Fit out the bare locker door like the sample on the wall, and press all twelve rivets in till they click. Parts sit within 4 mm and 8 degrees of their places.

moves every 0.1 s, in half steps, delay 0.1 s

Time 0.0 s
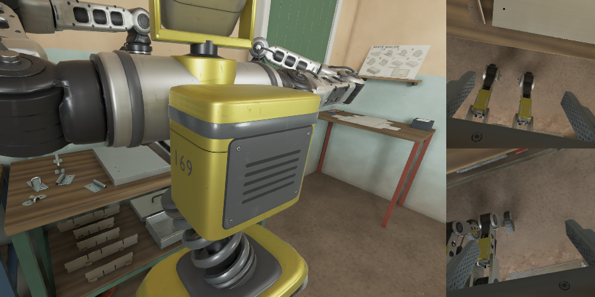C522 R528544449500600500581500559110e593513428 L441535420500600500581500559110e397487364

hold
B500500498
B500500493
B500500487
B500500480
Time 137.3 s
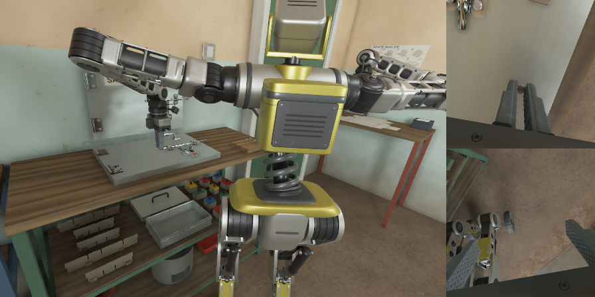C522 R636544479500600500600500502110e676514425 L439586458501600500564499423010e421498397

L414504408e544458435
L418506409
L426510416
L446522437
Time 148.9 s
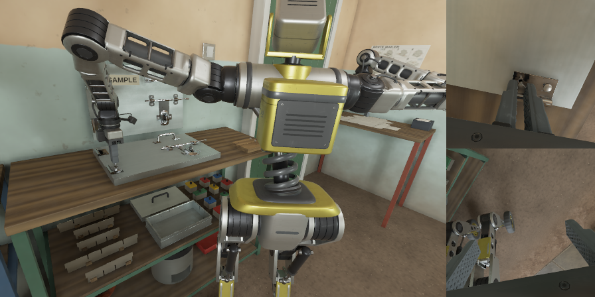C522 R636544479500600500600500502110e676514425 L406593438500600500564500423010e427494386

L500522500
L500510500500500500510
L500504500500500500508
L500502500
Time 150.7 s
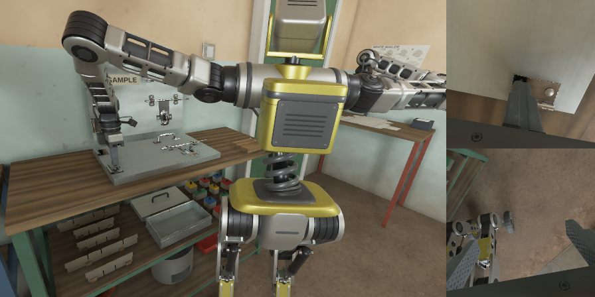C522 R636544479500600500600500502110e676514425 L406596438500600500564500423000e426494387

L500524500
L500528500
L500530500
hold
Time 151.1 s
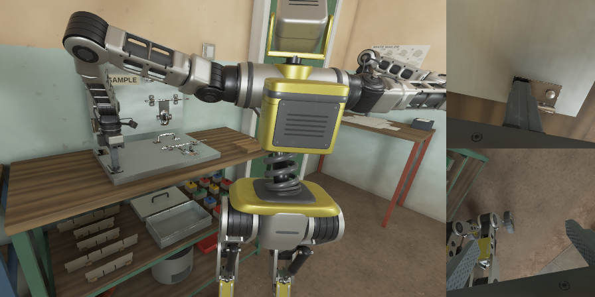C522 R636545479500600500600500502110e676513425 L406597438499600500564501423000e425495388

hold
L500514500
L502498501e504504488
L508476506e508496484
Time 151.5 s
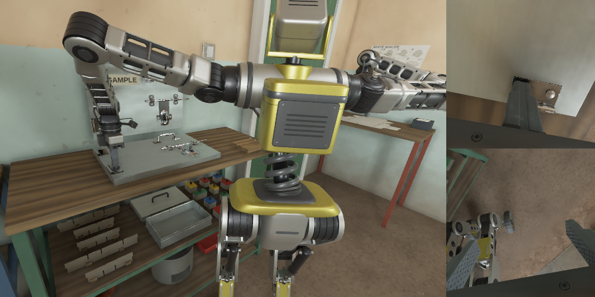C522 R636545479500600500600500502110e676514425 L406597438500600500564500423000e425495388

L523456516
L555458537
L585474558500500500518
L603488572
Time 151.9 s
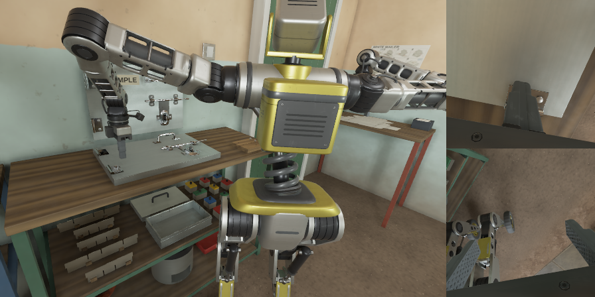C522 R636544479500600500600500502110e676514425 L414590444500600500564500423000e427493386

L609496577
L609500577
L610500575
L610498575
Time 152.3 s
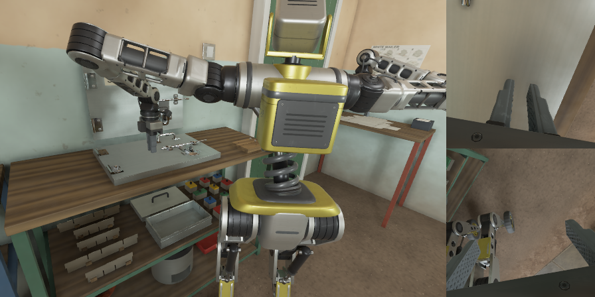C522 R636544479500600500600500502110e676513425 L437589460500600500563500423018e421498396

L610498575
L609500577
L609500577
L610500575
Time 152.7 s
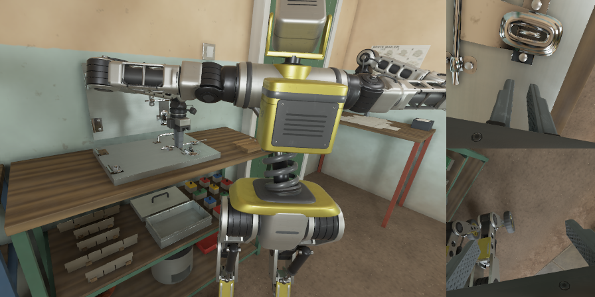C522 R636544479500600500600500502110e676513425 L460588476500600500564500423018e416515418

L610498575e539578632
L612498576
L611498578
L610500575
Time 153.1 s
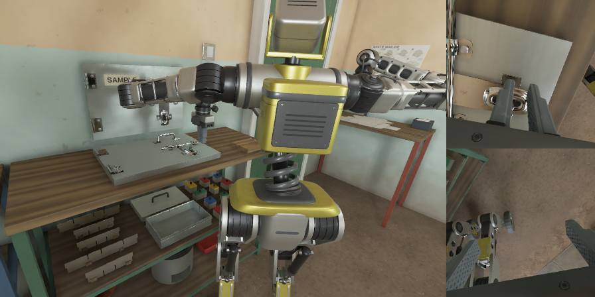C522 R636544479500600500600500502110e676514425 L484588492500600500564500423018e424533445

L610500575
L611500574
L612498576
L612498576
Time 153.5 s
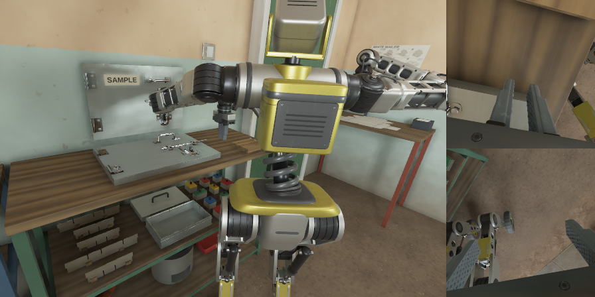C522 R636544479500600500600500502110e676514425 L507588508500600499564500423018e443541468

L610498575
L610500575
L610500575e620480547
L606506574e625476536
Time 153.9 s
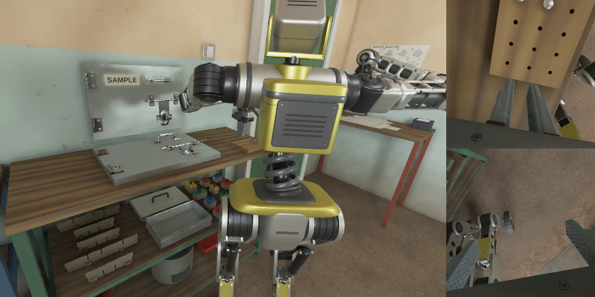C522 R636544479500600500600500502110e676514425 L530588524500600499564500423018e468541483

L597514569e624480520
L570530548e595488507
L538540528e555504497
L512528513e520508496
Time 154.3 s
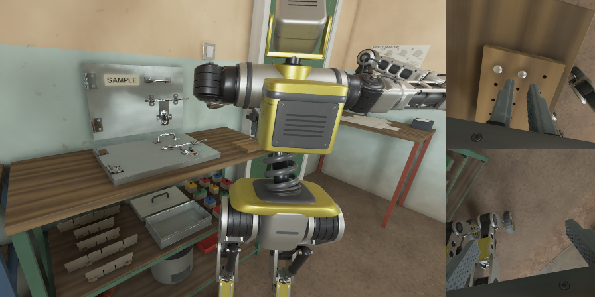C522 R636544479500600500600500502110e676514425 L548592536499600499564500423018e493537488

L503512504
hold
hold
hold
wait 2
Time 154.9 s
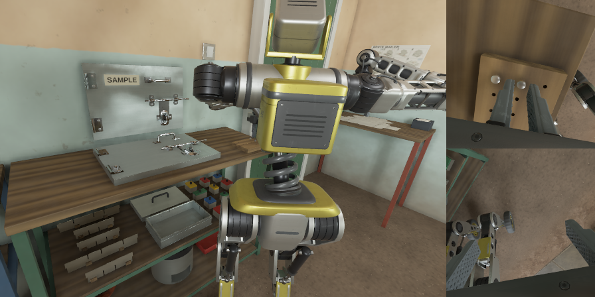C522 R636544479500600500600500502110e676514425 L549594537500600500564500423018e496538488

hold
L498512499
L499522497
L501520498
hold
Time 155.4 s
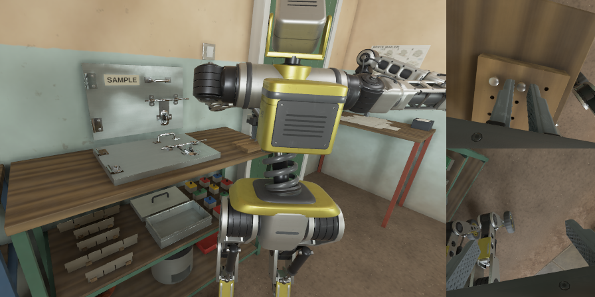C522 R636544479500600500600500502110e676514425 L549597536500600500564500423018e496539487

L500502500
L500500500500500500482
hold
L500500500
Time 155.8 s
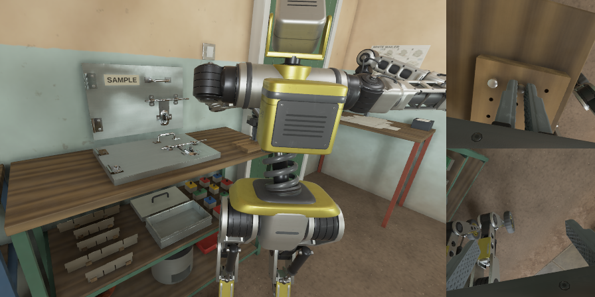C522 R636544479500600500600500502110e676514425 L549598536500600500564500423010e496539487

hold
L500496500
L496474498
L488450496
L459436484
L426436469
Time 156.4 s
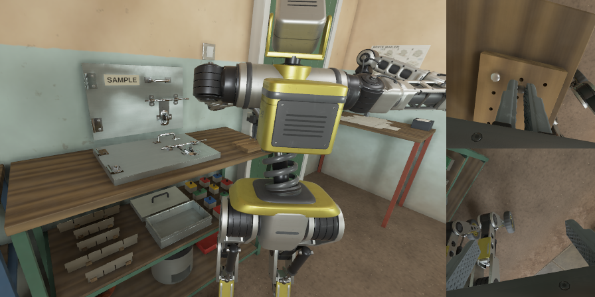C522 R636544479500600500600500502110e676514425 L548592536500600500564500423010e494538488

L396454457
L384476451
L378494448e375506459
L378500450e382502450
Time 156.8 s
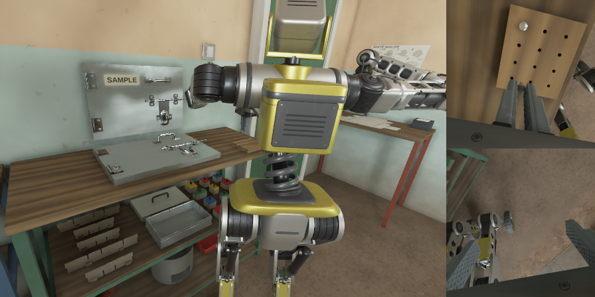C522 R636544479500600500600500502110e676514425 L528582528500600501564500423010e471538485

L378506448e387500439
L378508448
L378506448
L378506448
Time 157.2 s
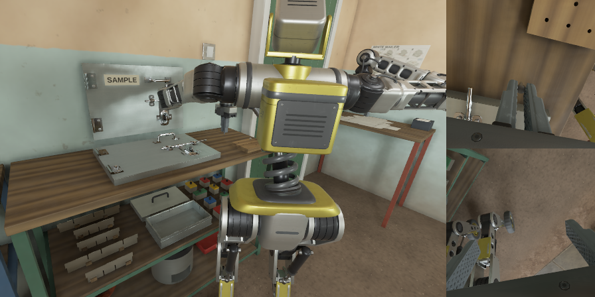C522 R636544479500600500600500502110e676514425 L503583517500600501564500423010e447538473

L380506449
L380506449
L380506449
L379506451
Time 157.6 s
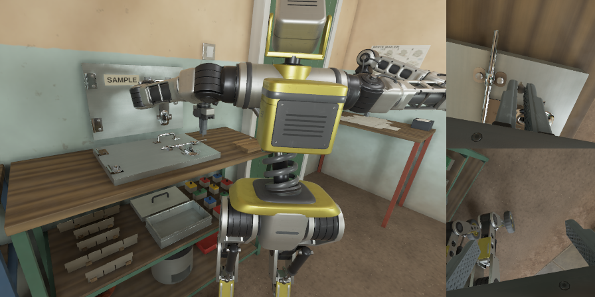C522 R636544479500600500600500502110e676514425 L477584506500600500564500423010e428534453

L379504451
L380504449
L380504449
L379504451
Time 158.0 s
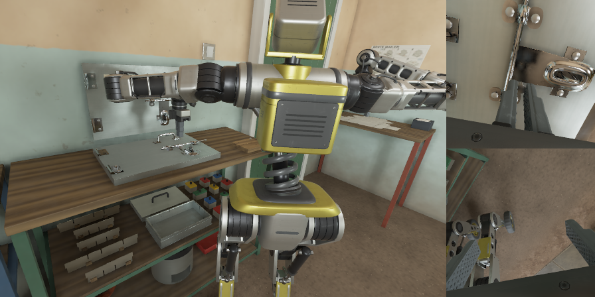C522 R636544479500600500600500502110e676514425 L451585496500600500564500423010e418525432

L379506451
L380506449
L380504449
L380504449
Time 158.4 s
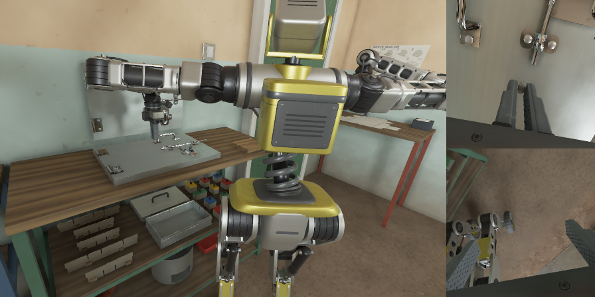C522 R636544479500600500600500502110e676514425 L425586485500600500564500423010e416514416

L379506451e504482466
L381506451
L386506451
L394512453
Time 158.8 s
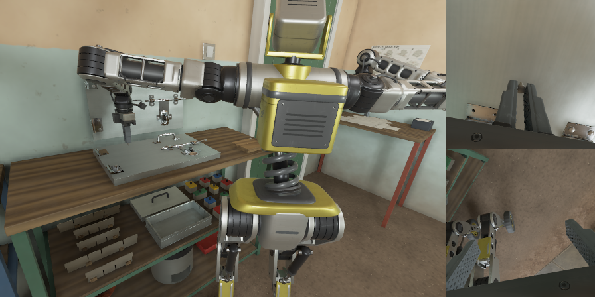C522 R636544479500600500600500502110e676513425 L400587474501600500564500423010e417509408

L420520467
L452528480
L479520492
L495508497
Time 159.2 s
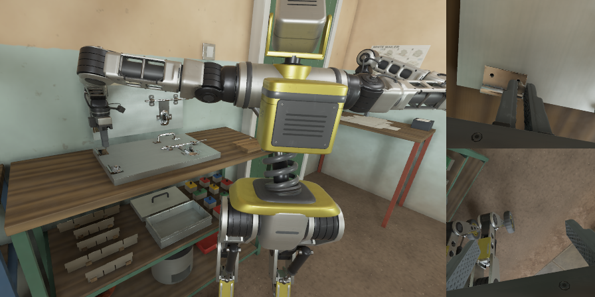C522 R636544479500600500600500502110e676514425 L382591467501600500564500423010e417510409

hold
hold
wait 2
L499512502
L499522502
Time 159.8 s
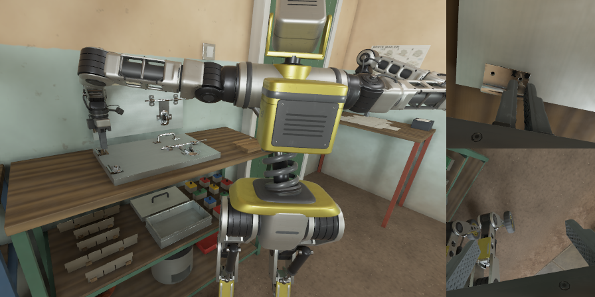C522 R636544479500600500600500502110e676514425 L382592467500600500564500423010e417510410

L500526500
L501522498
L500516500
L500508500500500500510
